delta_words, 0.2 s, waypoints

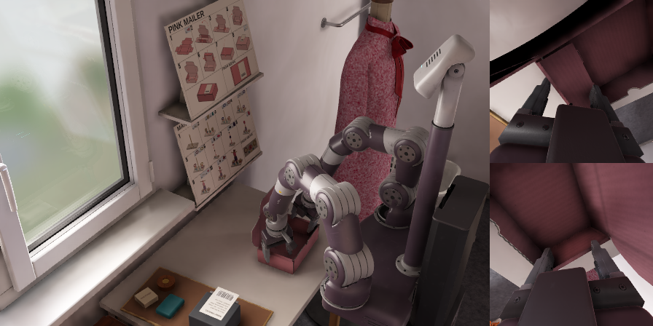R 206 1334 1619, -14 96 25, -70 -28 66, 70. L 108 1340 1455, 6 99 16, 93 -12 35, 72. Base. Camera 2151, 0 55 83, 100 0 0

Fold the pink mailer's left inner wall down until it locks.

R right 2 down 9 tipnear 1 tipright 1 close 1 L down 8 near 1 tipnear 5 cw 6 tipleft 6 close 1 B500500500
